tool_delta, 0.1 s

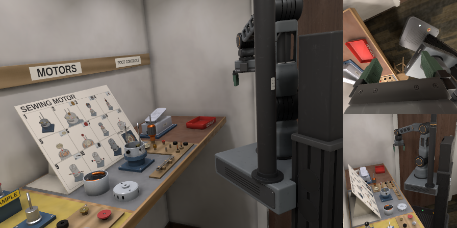R 331 167 1186, 0 100 1, 83 0 -56, 94. Base. Camera 1230, -2 23 97, 99 10 0

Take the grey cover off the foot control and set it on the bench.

R500500500 B523501570
